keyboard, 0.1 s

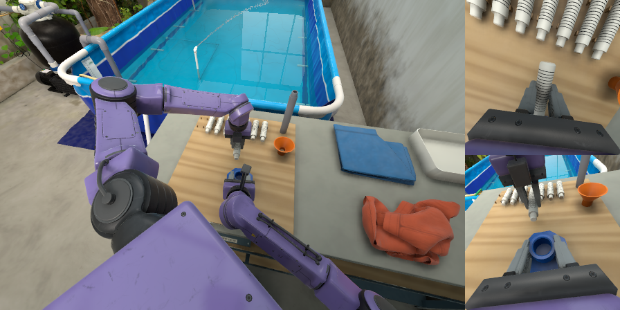R 26 584 348, 6 55 83, 100 0 -7, 44. L 21 596 507, 0 99 11, 100 1 -9, 26. Base. Head 47 53. Camera 678, 0 80 61, 100 0 0

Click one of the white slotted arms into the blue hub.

R> x10 L> d2 f8 s6 x26
